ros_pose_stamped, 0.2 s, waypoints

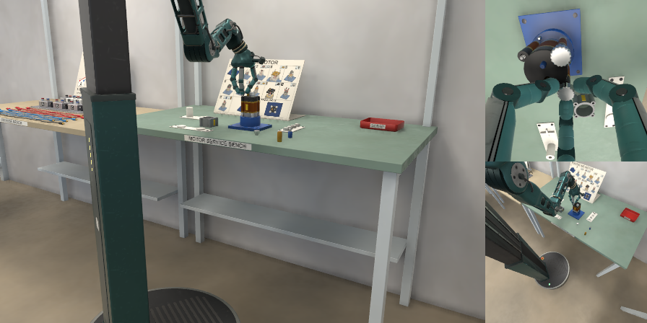R 453 305 1003, 0 1 -100, -100 8 1, 21, tips 0 -18 151, 16 9 152, -17 10 152. Base. Camera -300 -1184 1166, 43 86 -26, 89 -45 0
pose: {position: {x: 0.4527, y: 0.3051, z: 1.0034}, orientation: {x: -0.678, y: 0.735, z: 0.004, w: 0.000}}
gripper: {position: 0.0209}
thumb: {thumb_x: 0.0000, thumb_y: -0.0182, thumb_z: 0.1510}
index: {index_x: 0.0163, index_y: 0.0094, index_z: 0.1516}
middle: {middle_x: -0.0167, middle_y: 0.0096, middle_z: 0.1515}
base: {forward: 0.0000, left: 0.0000, turn_left: 0.000}

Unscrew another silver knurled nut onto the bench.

pose: {position: {x: 0.4533, y: 0.3062, z: 1.0037}, orientation: {x: -0.450, y: 0.893, z: 0.000, w: 0.001}}
gripper: {position: 0.0202}
thumb: {thumb_x: 0.0000, thumb_y: -0.0175, thumb_z: 0.1507}
index: {index_x: 0.0160, index_y: 0.0091, index_z: 0.1514}
middle: {middle_x: -0.0156, middle_y: 0.0089, middle_z: 0.1510}
base: {forward: 0.0000, left: 0.0000, turn_left: -0.001}
